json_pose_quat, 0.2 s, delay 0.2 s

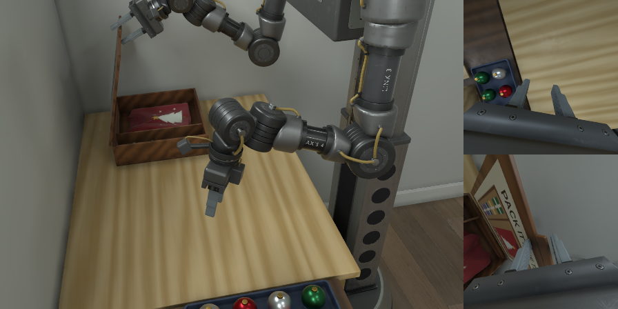R 574 -335 1134, 88 -8 -47, 46 -4 88, 39. L 423 279 952, 21 0 -98, -49 -87 -10, 44. Base. Camera 545 1004 1610, -18 -79 -58, -97 24 -2
{"right": {"position": [0.574, -0.335, 1.134], "rotation": [0.382, 0.633, 0.577, 0.347], "gripper": 0.039}, "left": {"position": [0.423, 0.279, 0.952], "rotation": [0.027, -0.961, 0.257, -0.101], "gripper": 0.044}, "base": [0.000, 0.000, 0.000]}

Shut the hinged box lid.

{"right": {"position": [0.536, -0.333, 1.123], "rotation": [0.398, 0.624, 0.568, 0.361], "gripper": 0.034}}
